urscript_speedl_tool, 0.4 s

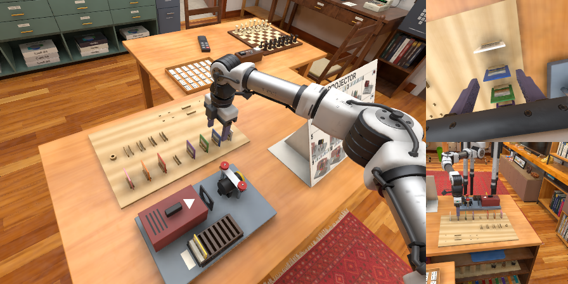R 59 507 506, 0 100 0, 59 0 -81, 66. Base. Camera 578, 7 75 66, 100 -9 0

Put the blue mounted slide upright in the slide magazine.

speedl(in_tool([0.001, 0.002, 0.045, 0.00, 0.00, 0.00]), a=5)
rq_move(102)
set_base([0.000, 0.000, 0.000])
